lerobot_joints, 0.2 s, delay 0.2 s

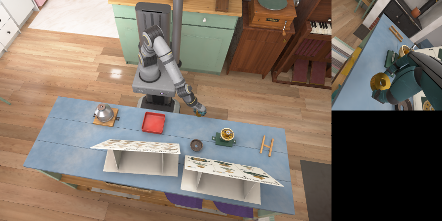R joints -31 17 14 118 50 19 -74, 321 354 103, 0 1 -100, 28 96 1, 19, tips 13 17 105, 14 60 105, 6 37 54. Torso joints 518. Base. Camera 964 264 1203, -50 -9 -86, -16 99 -1
{"j1.pos": -31.4, "j2.pos": 16.9, "j3.pos": 13.9, "j4.pos": 118.1, "j5.pos": 49.9, "j6.pos": 18.8, "j7.pos": -74.1, "grip.pos": 23, "thumb_x.pos": 13.1, "thumb_y.pos": 17.0, "thumb_z.pos": 104.5, "index_x.pos": 13.7, "index_y.pos": 59.8, "index_z.pos": 105.3, "middle_x.pos": 5.6, "middle_y.pos": 37.3, "middle_z.pos": 53.5, "t1.pos": 517.8, "forward.pos": 0.0, "left.pos": 0.0, "turn_left.pos": 0.0}

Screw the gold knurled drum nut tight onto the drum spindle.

{"j1.pos": -14.3, "j2.pos": 2.1, "j3.pos": 9.9, "j4.pos": 132.6, "j5.pos": 56.9, "j6.pos": 32.8, "j7.pos": -94.5, "grip.pos": 4, "thumb_x.pos": 13.7, "thumb_y.pos": 29.5, "thumb_z.pos": 101.5, "index_x.pos": 14.9, "index_y.pos": 46.7, "index_z.pos": 102.2, "middle_x.pos": 5.6, "middle_y.pos": 37.3, "middle_z.pos": 53.5, "t1.pos": 517.8, "forward.pos": 0.0, "left.pos": -0.1, "turn_left.pos": 0.0}
